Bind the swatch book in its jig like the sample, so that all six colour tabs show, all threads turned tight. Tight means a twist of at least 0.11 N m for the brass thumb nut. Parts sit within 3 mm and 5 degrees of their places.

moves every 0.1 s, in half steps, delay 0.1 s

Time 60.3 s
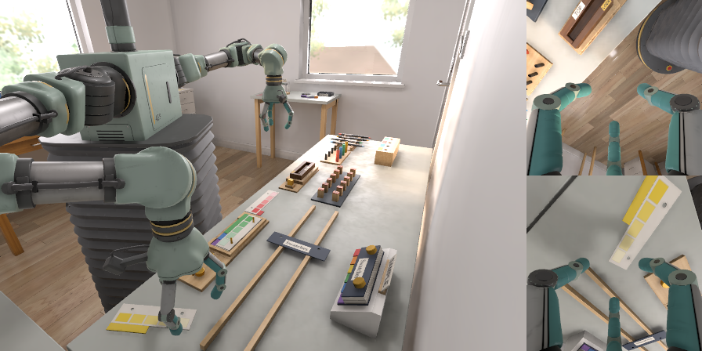C525 R462598342500600500513500599080t500452647i541524647m459524647e399523314 L507571520500600500430500428075t500546646i539477646m461477646e474509582

R453484512500498500500
R432490519
R415498525
R413506526e436488509
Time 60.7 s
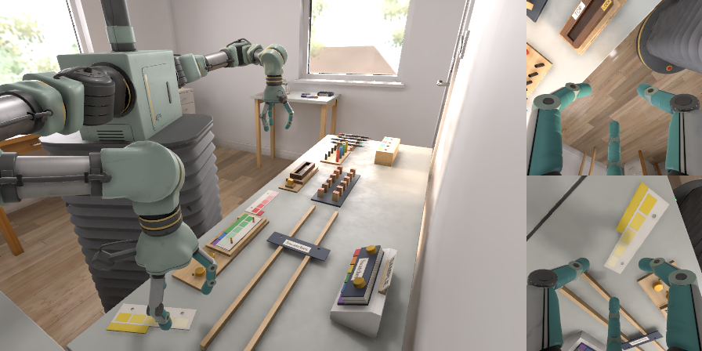C525 R456597343500600500512500599080t500452647i541524647m459524647e393521315 L507571520500600500430500428075t500546646i539477646m461477646e474509582

R431518521
R453526515
R474522508
R487512504
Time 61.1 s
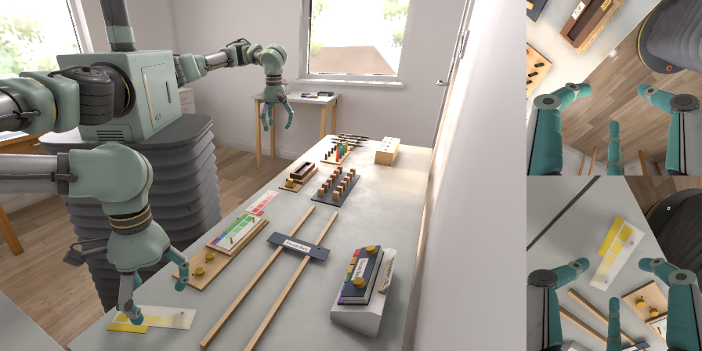C525 R443600347500600500512500599080t500452647i541524647m459524647e384519316 L507571520500600500430500428075t500546646i539477646m461477646e474509582

R496502501500498500500 L499498501
hold
hold
hold
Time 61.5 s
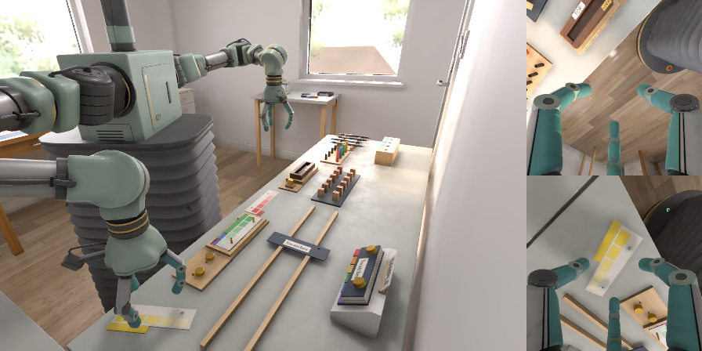C525 R442601347500600500511500599080t500452647i541524647m459524647e383519316 L507571520500600500430500428075t500546646i539477646m461477646e474509582

hold
R500510500
R500522500
R500532500
R500534500
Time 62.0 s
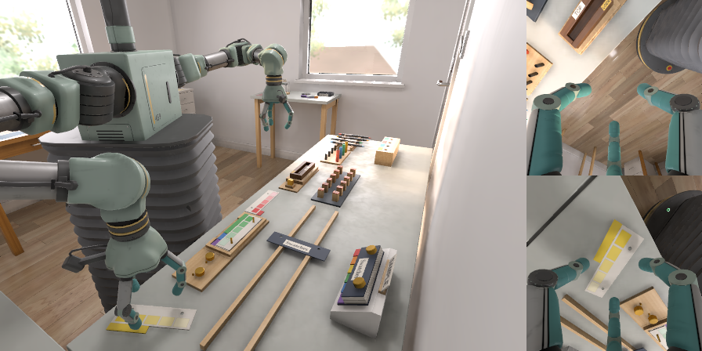C525 R442603347500600500511500599080t500452647i541524647m459524647e384519316 L507571520500600500430500428075t500546646i539477646m461477646e474509582

R499530501
R497524500
R497516500
R499510501
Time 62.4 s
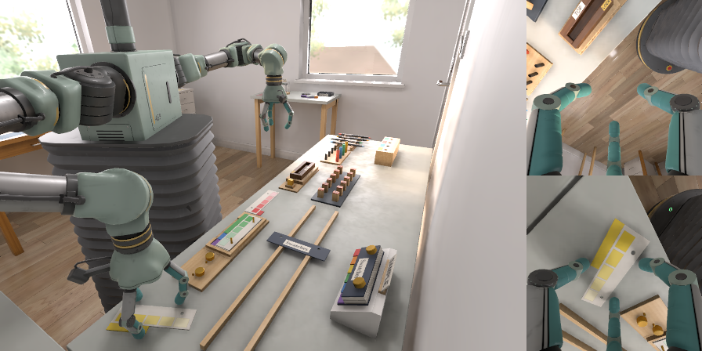C525 R442609347500600500511500599080t500452647i541524647m459524647e387520316 L507571520500600500430500428075t500546646i539477646m461477646e474509582

R499506501
hold
hold
Rt500504500i496498501m504498501
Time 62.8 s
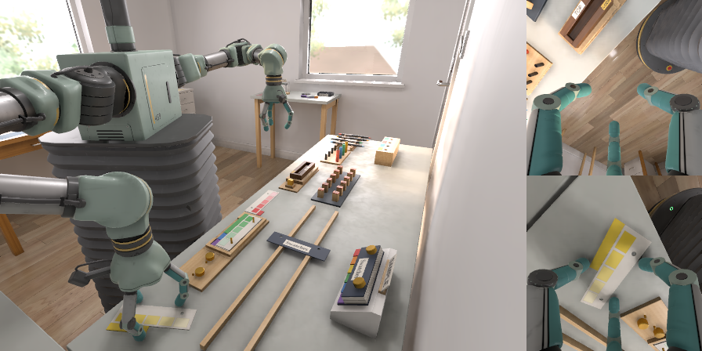C525 R442610347500600500511499599080t500452647i542523646m459523646e387520316 L507571520500600500430500428075t500546646i539477646m461477646e474509582

Rt500505500
hold
Rt500505500i495498500m505498500
Rt500505500
Rt500505500
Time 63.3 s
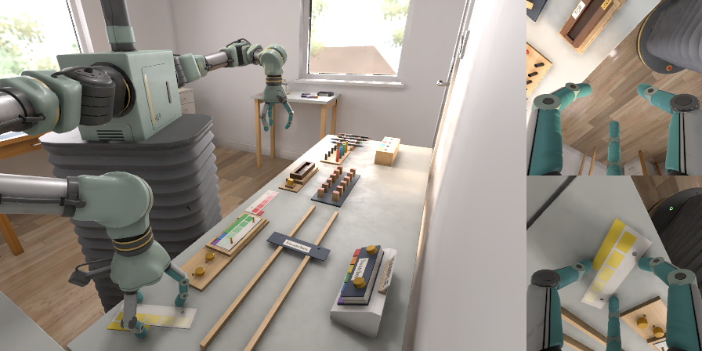C525 R443609347500600501511499599076t500456647i542523647m460522647e387520316 L507571521500600500430500428075t500546646i539477646m461477646e474509582

Rt500505500i500501500
Rt500506500m504498500
Rm504497500
Rt500500499
Rt500503499i497499500m502498500
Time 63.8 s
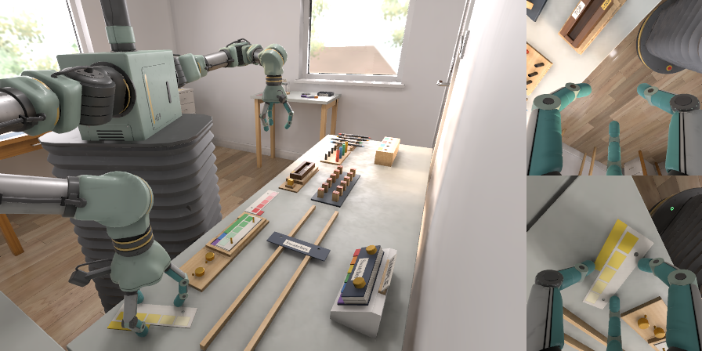C525 R443609347501600500511500599071t500460647i541523646m462523646e387520316 L507571520500600500430500428075t500546646i539477646m461477646e474509582

Rt500506498i492496499m507495499
Rt500510498i488494498m511493498
Rt500509498i488494498m512493498
hold
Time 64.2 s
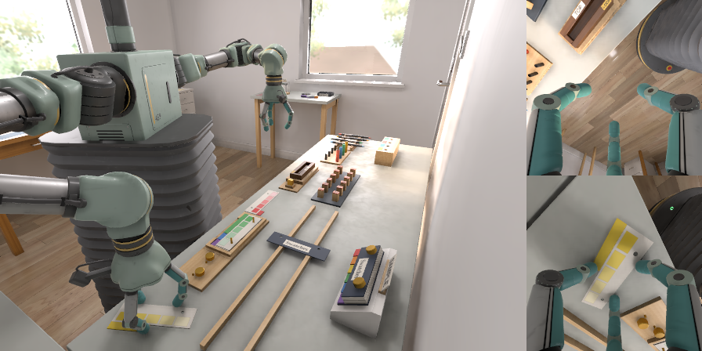C525 R443610347501600500511500599063t500464646i535522646m465521646e387520316 L507571520500600500430500428075t500546646i539477646m461477646e474509582

hold
hold
R494498500
R496488501
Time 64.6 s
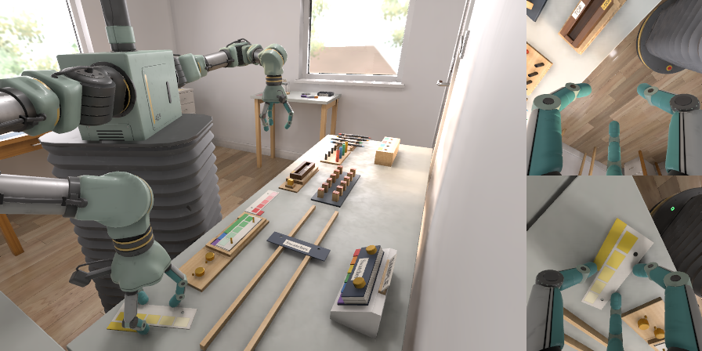C525 R443610347501600500511500599057t500464646i530521645m470521645e387520316 L507571520500600500430500428075t500546646i539477646m461477646e474509582

R496476501
R499462501
R507448501500488500500
R517442506500472500500
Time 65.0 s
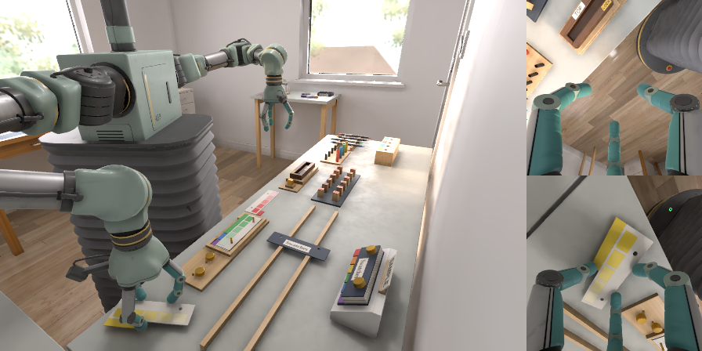C525 R442606347500600500511500599057t500463646i530521645m471520645e386520316 L507571520500600500430500428075t500546646i539477646m461477646e474509582

R535446519500436500500
R552460533501404501500
R563476550501378501500
R567488560500366500500
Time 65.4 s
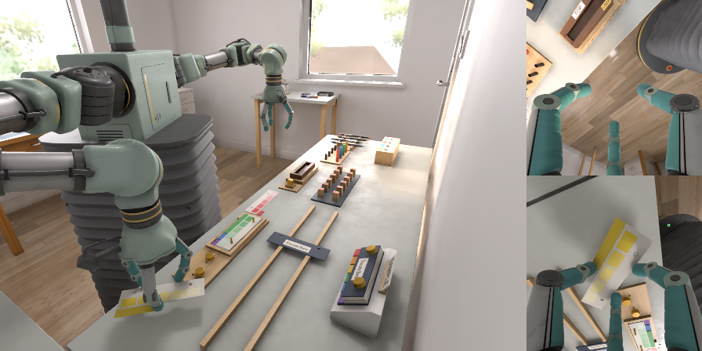C525 R449598350500600500472500596057t500463646i530521645m471520645e389520315 L507571520500600500430500428075t500546646i539477646m461477646e474509582

R566494570501362499500
R563496576501362499500
R559498583501362499500e623532511
R556498585501362499500e626526520
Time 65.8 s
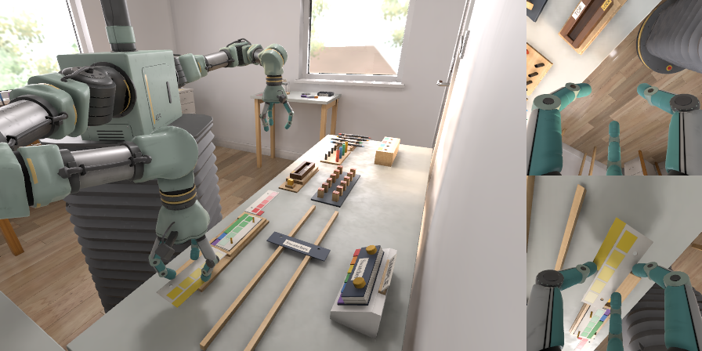C525 R460597362500600500411499546057t500463646i530521645m471520645e408526314 L507571520500600500430500428075t500546646i539477646m461477646e474509582

R551498590500360497500e628518528
R544496594501360499500e626514534
R539498597501360499500e627508544
R533496596500362500500
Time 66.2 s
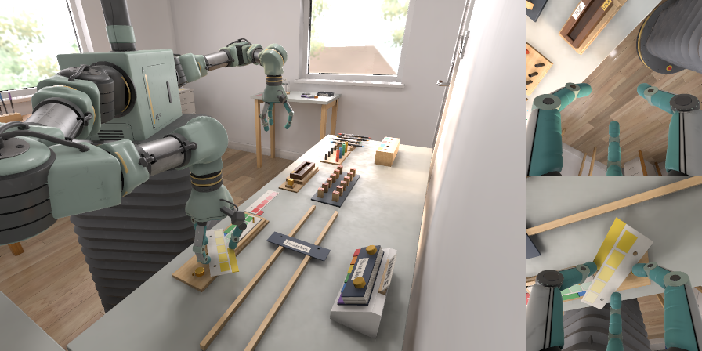C525 R469597378500600500406500465057t500463646i530521645m471520645e429530318 L507571520500600500430500428075t500546646i539477646m461477646e474509582

R526498595500362500500
R520498595501362499500
R512500592501362499500
R508500591501362499500
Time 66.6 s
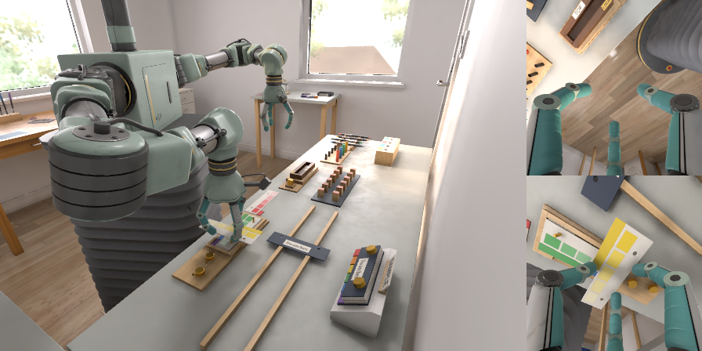C525 R474597394500600500462500408057t500463646i530521645m471520645e450530327 L507571520500600500430500428075t500546646i539477646m461477646e474509582

R506500586500362500500
R511500582500362500500
R520500578500364500500
R528502574501372501500
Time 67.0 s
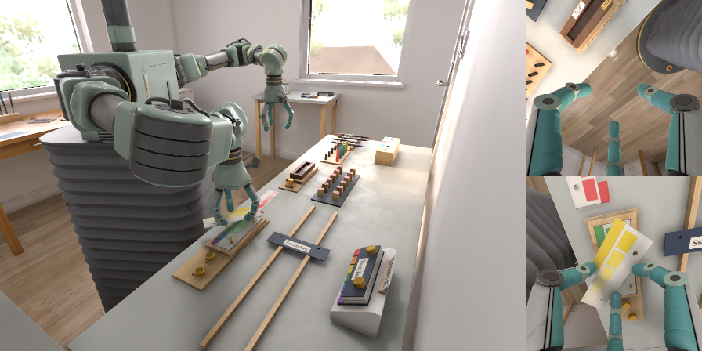C525 R476597409500600500542500409057t500463646i530521645m471520645e466526339 L507571520500600500430500428075t500546646i539477646m461477646e473509582

R525502557501400501500
R518502538503432500500
R507502518501466499500
R503500506501486499500
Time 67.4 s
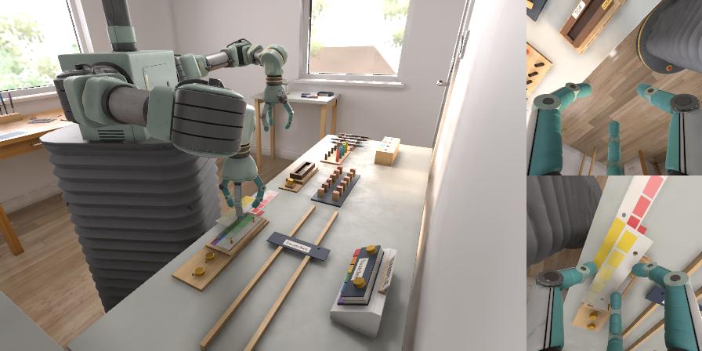C525 R481598418500600500584500446057t500463646i530521645m471520645e476522350 L507571521500600500430500428075t500546646i539477646m461477646e473509582

hold
hold
hold
hold
hold
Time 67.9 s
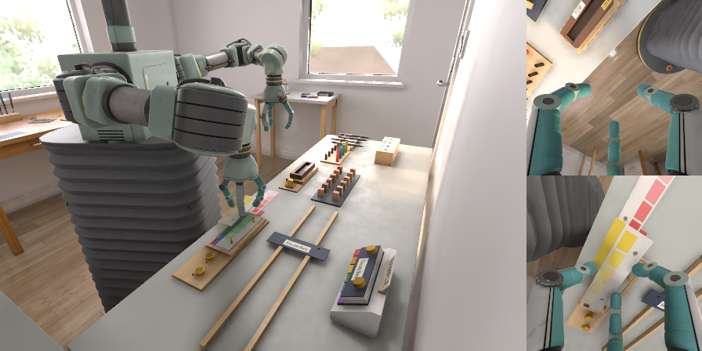C525 R481598419500600500586500449057t500463646i530521645m471520645e477522351 L507571521500600500430500428075t500546646i539477646m461477646e473509582

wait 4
R497498497
hold
hold
hold
R497500489
R497502475
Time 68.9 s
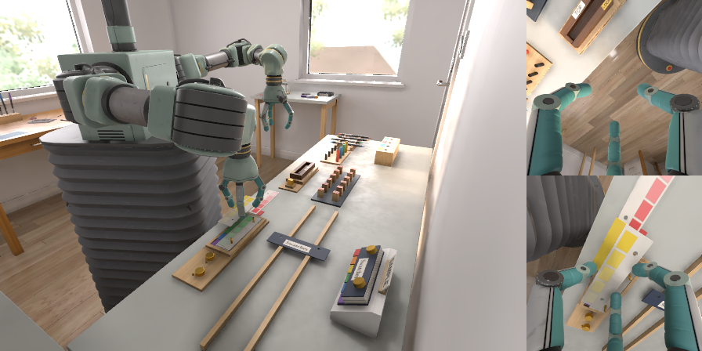C525 R481598418500600500586500449057t500463646i530521645m471520645e477522351 L507571521500600500430500428075t500546646i539477646m461477646e473509582

R498504446500500503500
R498506426
R498504426500500503500
R498504446500500503500
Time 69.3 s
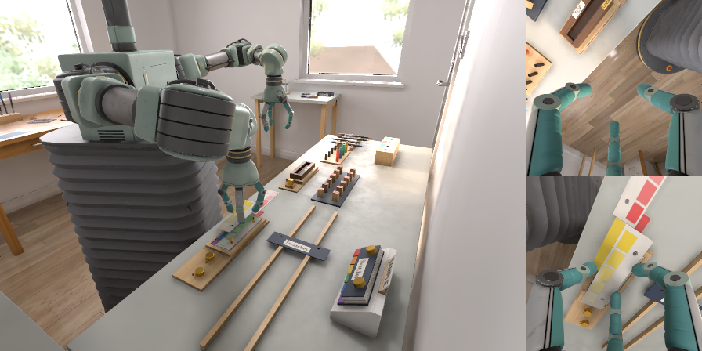C525 R481599411499600500586501449057t500463646i530521645m471520645e472521344 L507571521500600500430500428075t500546646i539477646m461477646e473509582

R499506470
R499508487
R499510499
R497512500
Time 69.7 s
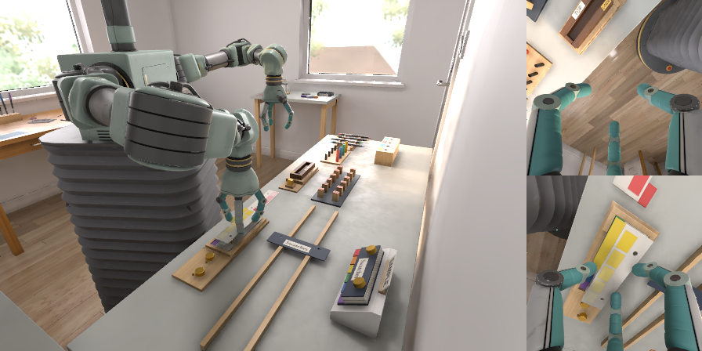C525 R481600404498600500586502449057t500463646i530521645m471520645e466521339 L507571520500600500430500428075t500546646i539477646m461477646e473509582

R497514500
R496516499
R496518499
R497520500
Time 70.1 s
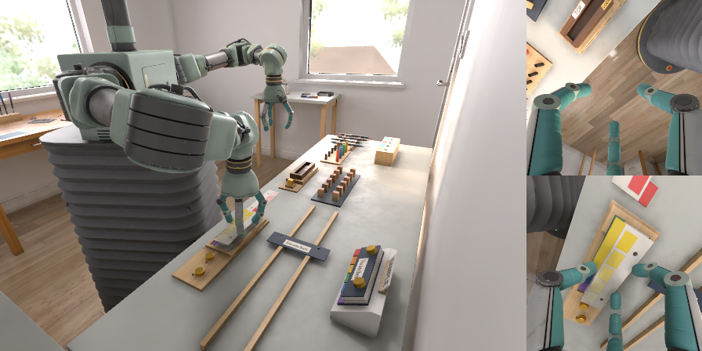C525 R481602404498600500586502449056t500463646i530520644m471520645e466522339 L507571521500600500430500428075t500546646i539477646m461477646e473509582

R497520500
R496520499
hold
hold
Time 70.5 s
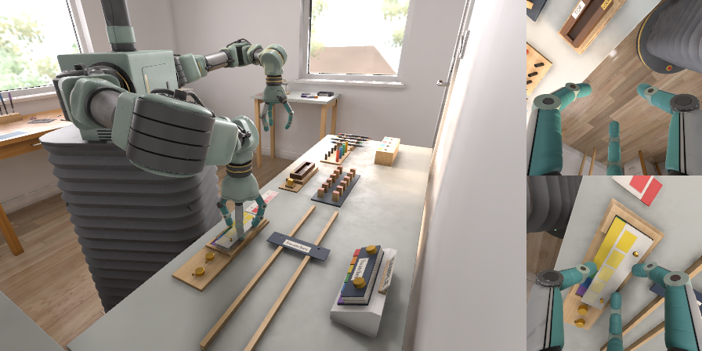C525 R481605404498600500586502449056t500463646i530520645m471520645e467524339 L507571521500600500430500428075t500546646i539477646m461477646e474509582

hold
hold
hold
Rt500506499i499497500m501496500
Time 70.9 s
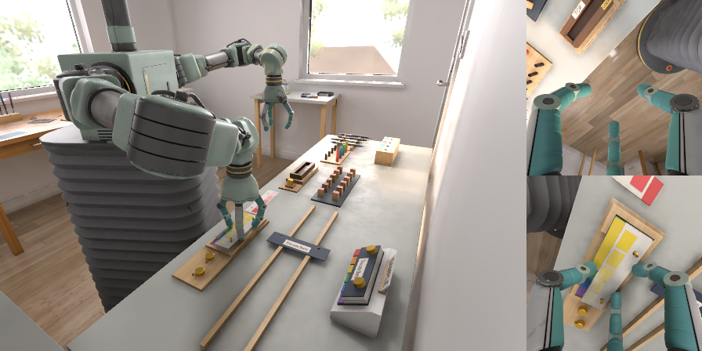C525 R481605404498600500586502449056t500463646i530520645m472520645e467524339 L507571521500600500430500428075t500546646i539477646m461477646e473509582

Rt500501500i503499501m496498501
Rt500495500i507501501m492501501
Rt500493500i508502501m490502501
Rt500493500i507503501m490503501
Ri504502501m495502501
Rt500499500m498501500
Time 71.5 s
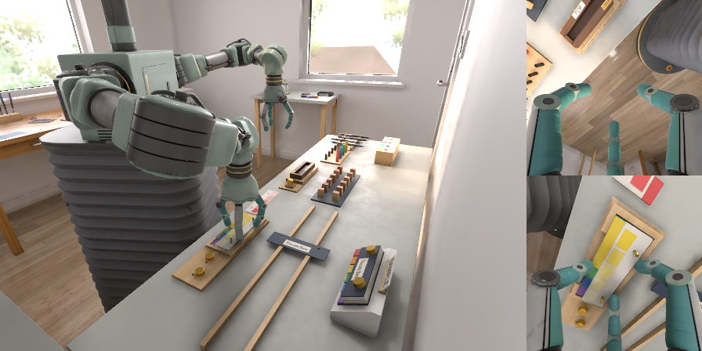C525 R480605404498600500586502449070t500457646i537521646m463521646e467524339 L507571520500600500430500428075t500546646i539477646m461477646e473509582

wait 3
R500494500
R500488500
R500482500
R497478500
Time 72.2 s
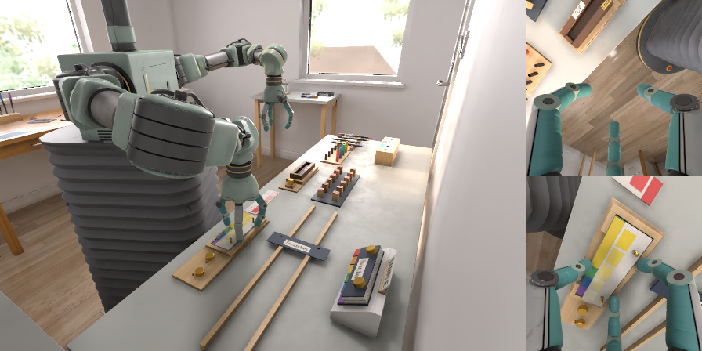C525 R481604404498600500586502449073t500456646i539522647m461522646e467524339 L507571520500600500430500428075t500546646i539477646m461477646e473509582

R499472493500504500500
R503466480500514500500
R510466451500538500500i499500500
R522474411499570499500
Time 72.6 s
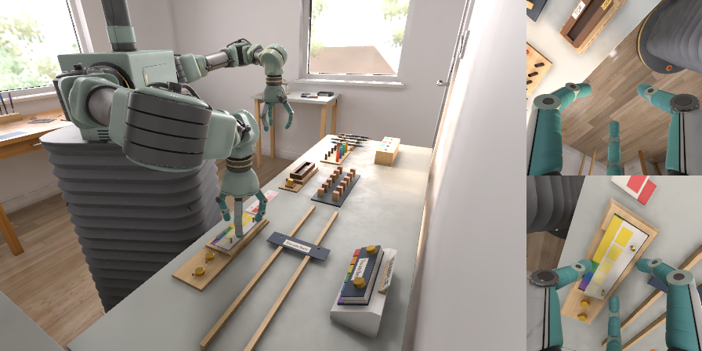C525 R481600403497600500584502446073t500456646i539522647m461522646e465521338 L507571521500600500430500428075t500546646i539477646m461477646e473509582

R529486379499598499500
R534494357497614500500
R534498352497618500500
R535498350497620500500
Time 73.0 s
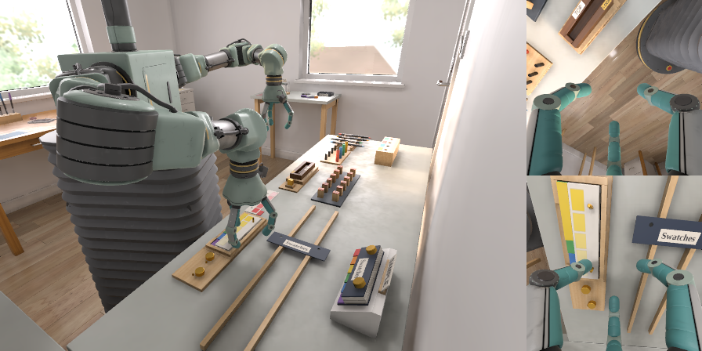C525 R486597386498600501549502413073t500456646i538523647m461522646e451521327 L507571520500600500430500428075t500546646i539477646m461477646e473509582

R537498352496620499500
R538496353496620499500e444502474
R537498352496618499500e459500484
R537498352496618499500
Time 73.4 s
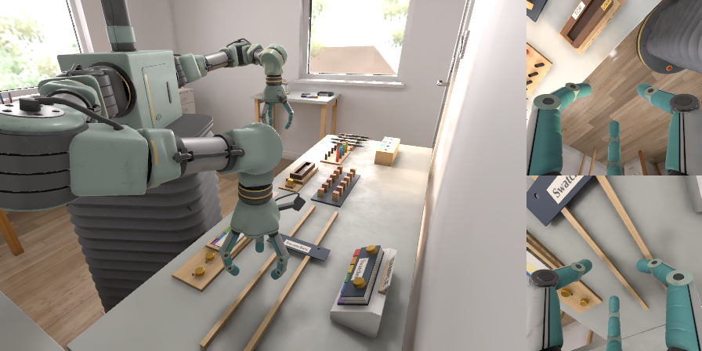C525 R492597360498600501479500402073t500456646i538523647m461522646e437522320 L507571520500600500430500428075t500546646i539477646m461477646e473509582

R537498352497620500500
R537500352497620500500
R538502353497620500500
R538504353496618499500
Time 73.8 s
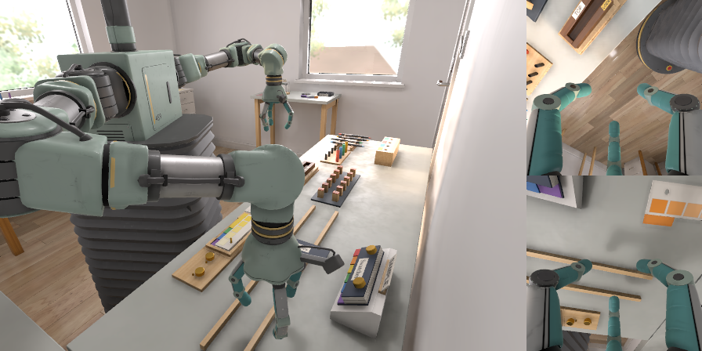C525 R499597334498600501420499440073t500456646i538523647m461522646e432523319 L507571520500600500430500428075t500546646i539477646m461477646e473509582

R537506357496616499500
R535510362496612499500
R531512380496598499500
R522514411496572499500
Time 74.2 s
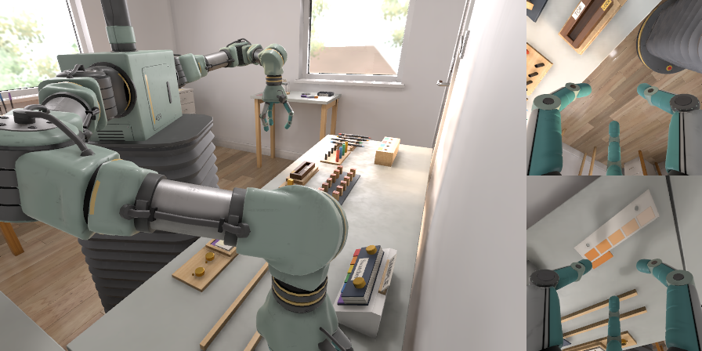C525 R505599309499600501400499506073t500456646i538523647m461522646e438525321 L507571520500600500430500428075t500546646i539477646m461477646e473509582

R513514448497544500500
R506508477499520499500
hold
hold
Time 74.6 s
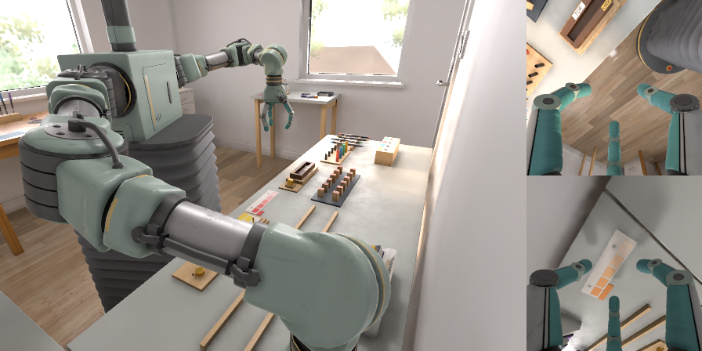C525 R508602296499600501408499539073t500456646i538523647m461522646e445528324 L507571520500600500430500428075t500546646i539477646m461477646e473509582

hold
hold
hold
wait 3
R499494504
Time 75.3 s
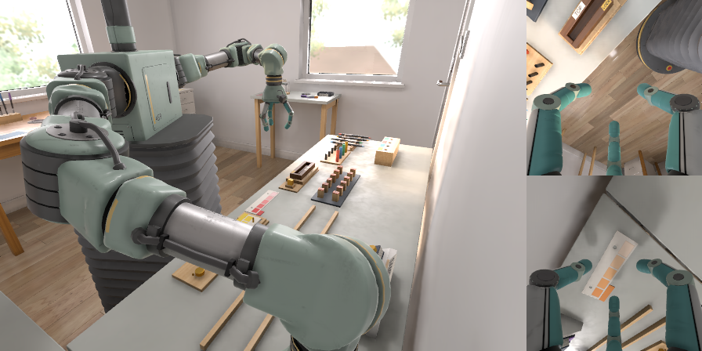C525 R509602296500600500408499539073t500456646i538523647m461522646e445528324 L507571520500600500430500428075t500546646i539477646m461477646e473509582

hold
hold
hold
R497508503500502500500t500503500i497498500m503499500
R496520504t500505500i496497500m504498500
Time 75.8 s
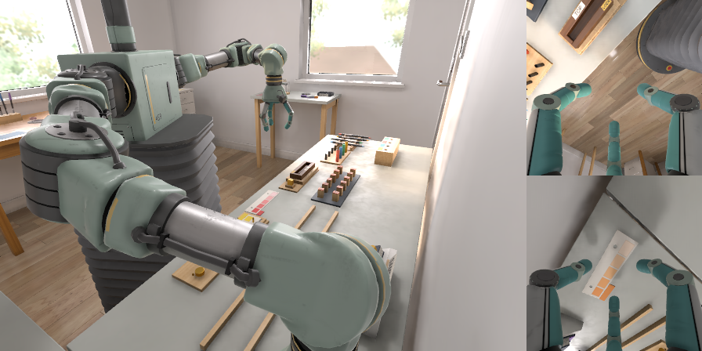C525 R509601297500600500408499539073t500456646i538523647m461522646e445528324 L507571520500600500430500428075t500546646i539477646m461477646e473509582

R496532504i496497500
R496534504t500501500i499499500m501499500
R497530503t500506499i491495498m508495498
R497524503t500501500i499499500m502499500
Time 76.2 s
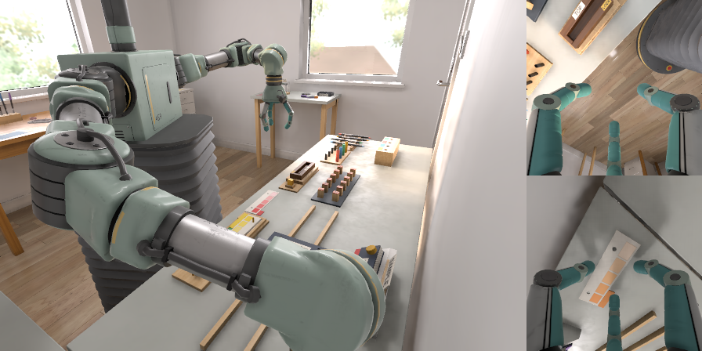C525 R508607297499600500408499540065t500460646i535520647m465521646e446530325 L507571520500600500430500428075t500546646i539477646m461477646e473509582

R499516501t500505500i493496499m507496499
R497510503t500499501i503502501m498501501
hold
Rt500498501i504502501
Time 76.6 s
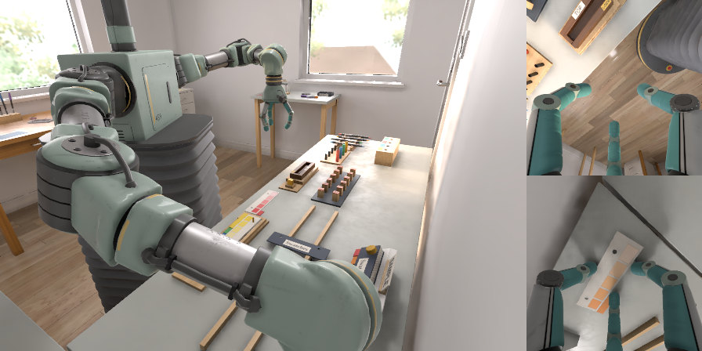C525 R508609297500600500408500540056t500463646i531518646m469518646e447532325 L507571520500600500430500428075t500546646i539477646m461477646e473509582

Rt500498501
Rt500497501i504503501m497502501
Ri505503501
Rm497502501
R496506501500500500500
R496506501499500499500t500496501i504503501m496502501
hold
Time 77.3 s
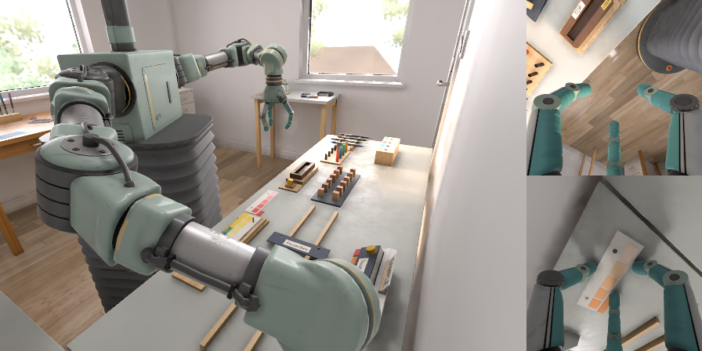C525 R509609297500600500408500540059t500463647i533519646m468519646e446532325 L507571520500600500430500428075t500546646i539477646m461477646e474509582

Ri504502501
R497506500t500498500m495502501
hold
hold
Rt500504500i499499501m501499501
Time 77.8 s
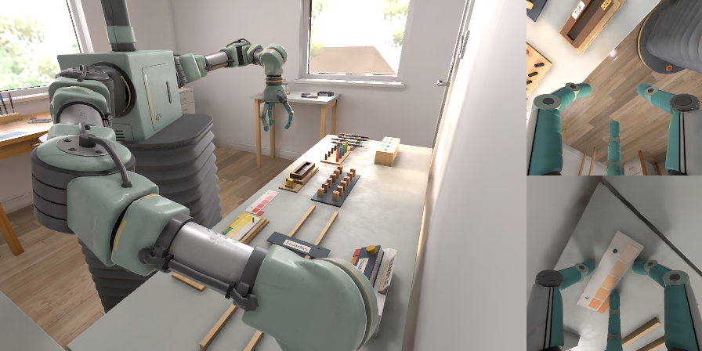C525 R509609297501600500408501540062t500460647i533519646m468519646e446532325 L507571520500600500430500428075t500546646i539477646m461477646e474509582

Rt500505500i497498501m503498501
Rt500506500
Rt500506499i496497500m504497500
Rt500506500i495497500m505497500
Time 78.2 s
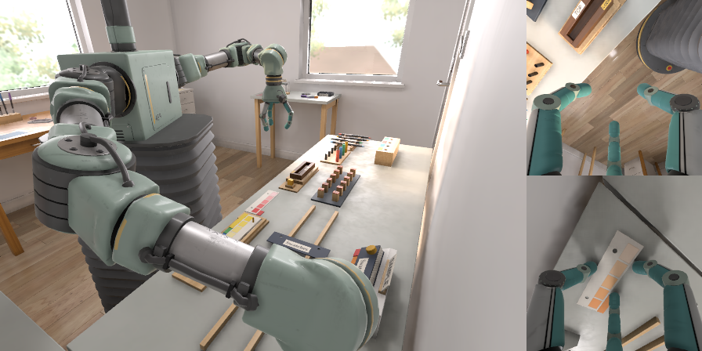C525 R509609297501600500409501540058t500464647i533519647m468518647e446532325 L507571521500600500430500428075t500546646i539477646m461477646e474509582

Rt500506500
R497506500t500505500i495498500
Rt500506500i495498500m505497500
Rt500506500i499500500
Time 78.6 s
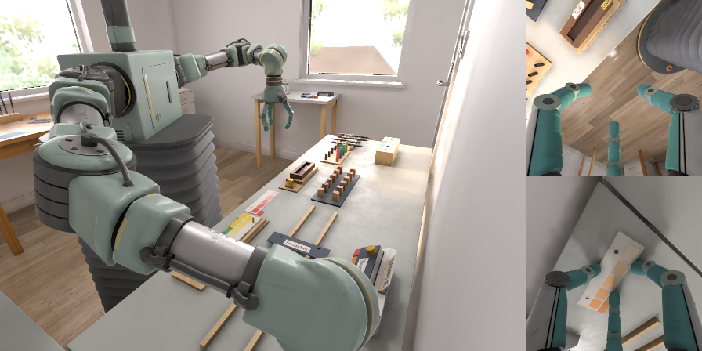C525 R509609297500600500409500540051t500470647i531518647m471517647e446532325 L507571521500600500430500428075t500546646i539477646m461477646e474509582

Rt500505500m500499500
Rt500502499i498498499m502498499
Rt500504498i494495498m506495498
Rt500508497i489493497m511493497
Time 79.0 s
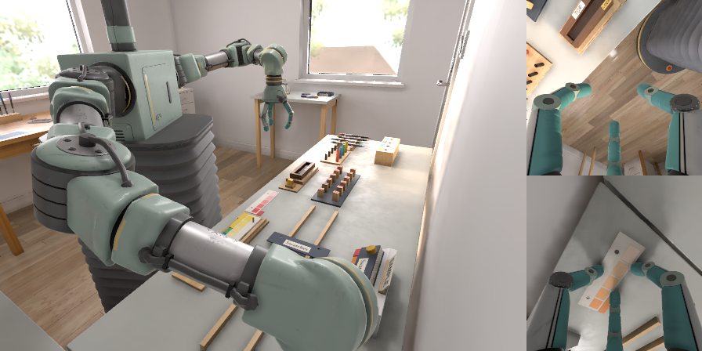C525 R509609297501600500408501540047t500474647i530518647m471518647e446532325 L507571520500600500430500428075t500546646i539477646m461477646e474509582

Rt500510497i488492496m513492496
hold
hold
hold
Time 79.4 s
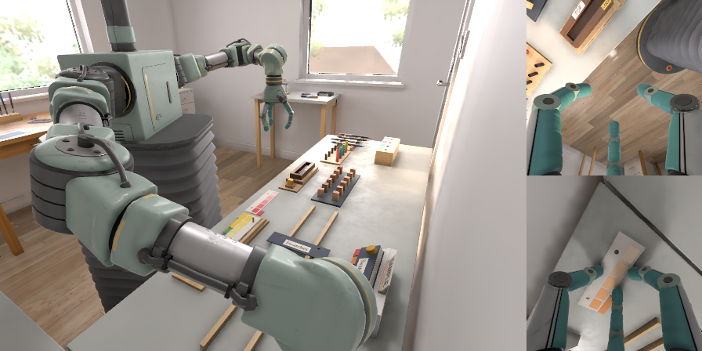C525 R509609297501600499409502540038t500474646i521518645m480518645e445532325 L507571520500600500430500428075t500546646i539477646m461477646e474509582

R496498501
R496490501
R496478501
R497462503
R493448515
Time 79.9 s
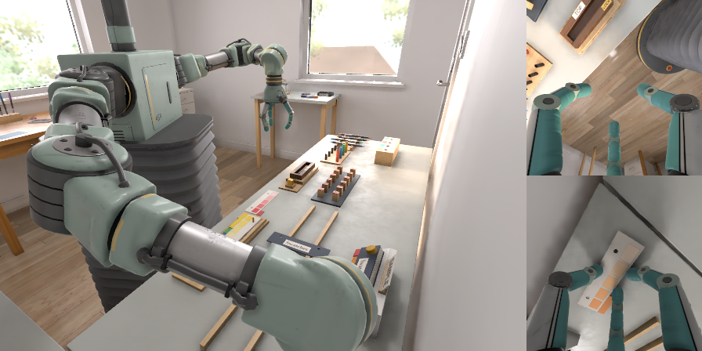C525 R509608297501600499408501540036t500473647i520517644m482517645e445532325 L507571520500600500430500428075t500546646i539477646m461477646e473509582

R488438534500502500500
R477446570500504500500
R468458604499506501500
R458474634500506503500
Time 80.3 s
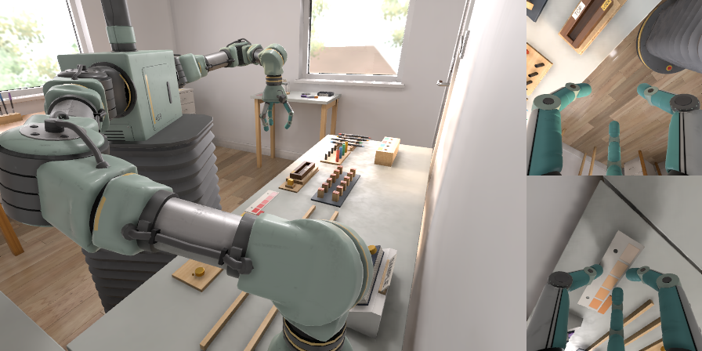C525 R507600302501600499409501541036t500473647i520517644m482517645e440527322 L507571520500600500430500428075t500546646i539477646m461477646e473509582

R453484649501506501500
R452492659501506501500
R452496662501506501500e487498496
R452498662501508501500e503496500
